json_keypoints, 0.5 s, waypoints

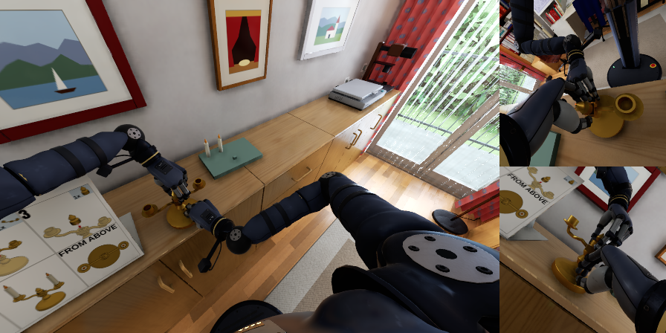R 486 61 40, 56 33 -76, 65 38 65, 2, tips 15 39 124, 23 56 125, 7 56 125, -10 40 66, -21 39 60. L 534 88 116, 1 1 -100, 73 69 1, 32, tips 15 -23 124, 23 -70 125, 6 -70 125, -10 -40 64, -21 -39 58. Base. Camera 141 -4 589, 64 -29 -71, -39 -92 2
{"right": {"points": [418.3, 21.0, 130.3, 478.6, 56.9, 32.4, 492.9, 65.2, 46.7], "thumb": [15.0, 38.8, 123.5], "index": [23.4, 55.8, 125.2], "middle": [6.6, 55.7, 125.0], "ring": [-9.6, 40.1, 65.7], "little": [-21.4, 39.0, 60.1]}, "left": {"points": [533.5, 87.4, 235.8, 553.2, 105.9, 116.1, 515.6, 70.3, 115.6], "thumb": [14.6, -23.4, 124.3], "index": [23.4, -70.5, 125.1], "middle": [6.2, -69.8, 125.3], "ring": [-9.9, -39.5, 63.6], "little": [-21.2, -38.6, 58.0]}, "base": [0.0, 0.0, 0.000]}

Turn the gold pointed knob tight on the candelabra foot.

{"right": {"points": [420.0, 21.4, 122.0, 473.2, 52.8, 17.2, 499.9, 68.5, 43.2], "thumb": [14.8, 20.4, 127.5], "index": [23.4, 55.0, 125.2], "middle": [6.6, 55.6, 124.8], "little": [-21.2, 39.1, 60.2]}, "left": {"points": [535.4, 89.7, 235.8, 530.6, 114.7, 115.7, 540.2, 63.9, 115.9], "thumb": [14.8, -23.2, 124.3], "index": [23.4, -70.8, 125.0], "middle": [6.2, -69.4, 125.2], "ring": [-9.8, -40.5, 66.0], "little": [-20.8, -38.9, 58.6]}}
